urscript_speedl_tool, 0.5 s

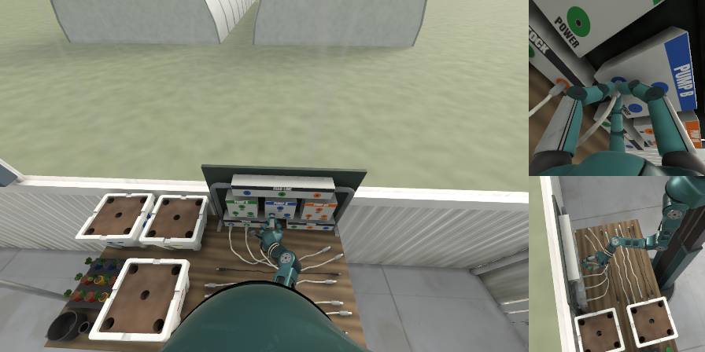R 33 751 422, 4 23 97, 87 -48 8, 7, tips 0 -12 152, 9 5 150, -12 7 151. Base. Camera 1695, 0 74 68, 100 0 0

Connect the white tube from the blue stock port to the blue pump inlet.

speedl(in_tool([-0.008, -0.007, 0.003, 0.01, -0.01, 0.00]), a=5)
rq_move(166)
set_thumb([0.000, 0.000, 0.000])
set_index([0.000, 0.000, 0.000])
set_middle([0.000, 0.000, 0.000])
set_base([0.001, 0.000, 0.001])
